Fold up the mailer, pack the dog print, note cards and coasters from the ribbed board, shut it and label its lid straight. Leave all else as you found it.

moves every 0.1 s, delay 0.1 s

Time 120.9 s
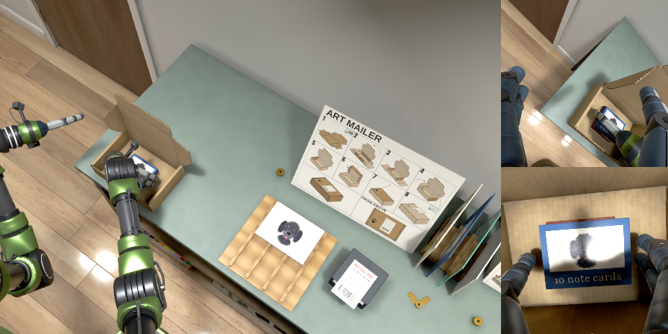C564 R410842414521593531583500444116t500433645i512566646m488566646e437781304 L362796430530567568592461497126t500575645i512426646m488426646e356811323

R501445496 L533468495518508514500
R503437490502500498500 L534468497519508514500
R505433483504500497500 L535470499519509514500
R506432478505500496500 L535471500519509514500
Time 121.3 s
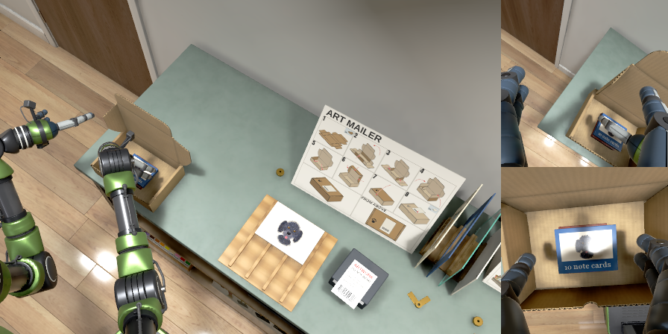C564 R411823413522592532583500444116t500433645i512566646m488566646e437783302 L373786429527556579596480482126t500575645i512426646m488426646e360811323

R508433474506500495500 L536473501518509514500
R513435471506500495500 L537474502518509514500
R520438467507500494500 L538476504518509514500
R527441465508500493500 L539477504519509514500
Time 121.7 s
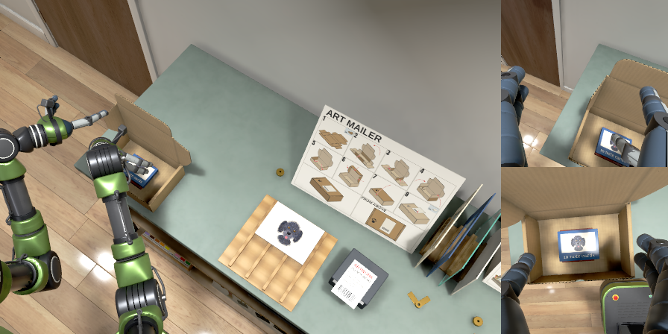C564 R413804407525589538583500444116t500433645i512566646m488566646e437787298 L383778430527545585596498471126t500575645i512426646m488426646e362811324

R532444464508500493500 L540478505518510514500
R537448465508500492500 L540480505518510514500
R540450465508500492500 L540481506518510514500
R545454466508500492500 L540483506518510514500
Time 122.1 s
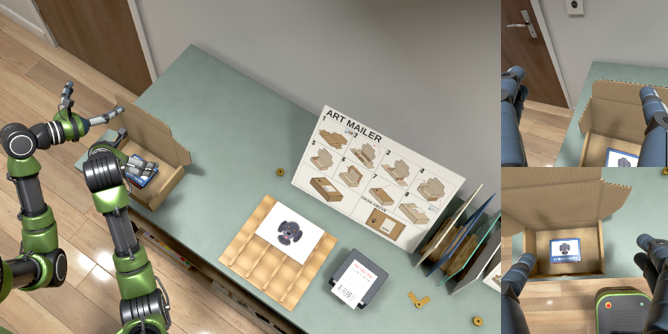C564 R423786396531583546583500445116t500433645i512566646m488566646e439791294 L396771432530531590591520463126t500575645i512426646m488426646e366810327

R549457466509500493500 L541484506518510514500
R552461467509500493500 L541486506518510514500
R555463468508500493500 L542487505518510514500
R558467469508500493500 L542488505518510514500
